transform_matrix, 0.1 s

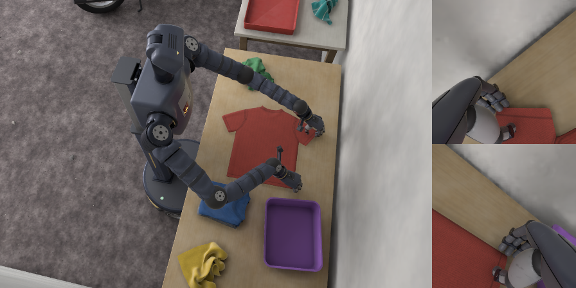R 646 -141 805, 0 1 -100, 100 -2 0, 27, tips 15 27 124, 21 69 125, 4 69 125, -12 70 122, -28 72 109. L 727 154 805, 0 0 -100, -100 2 0, 28, tips 15 -26 124, 21 -69 125, 4 -69 125, -12 -70 122, -28 -72 109. Base. Camera 453 -776 2382, -12 44 -89, 98 21 -2
right matrix: 0.017 1.000 0.002 0.646 1.000 -0.017 0.005 -0.141 0.005 0.002 -1.000 0.805; gripper: 0.027; thumb: 0.015 0.027 0.124; index: 0.021 0.069 0.125; middle: 0.004 0.069 0.125; ring: -0.012 0.070 0.122; little: -0.028 0.072 0.109
left matrix: -0.017 -1.000 -0.001 0.727 -1.000 0.017 0.000 0.154 0.000 0.001 -1.000 0.805; gripper: 0.028; thumb: 0.015 -0.026 0.124; index: 0.021 -0.069 0.125; middle: 0.004 -0.069 0.125; ring: -0.012 -0.070 0.122; little: -0.028 -0.072 0.109
base: 0.000 0.000 0.000

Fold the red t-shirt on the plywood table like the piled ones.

right matrix: 0.017 1.000 0.004 0.646 1.000 -0.017 0.005 -0.141 0.005 0.004 -1.000 0.800; gripper: 0.030; thumb: 0.015 0.024 0.125; middle: 0.004 0.069 0.126
left matrix: -0.018 -1.000 0.000 0.727 -1.000 0.018 -0.001 0.153 0.001 0.000 -1.000 0.800; gripper: 0.030; thumb: 0.015 -0.024 0.124; index: 0.021 -0.070 0.125; middle: 0.004 -0.070 0.125
base: 0.000 0.000 -0.001
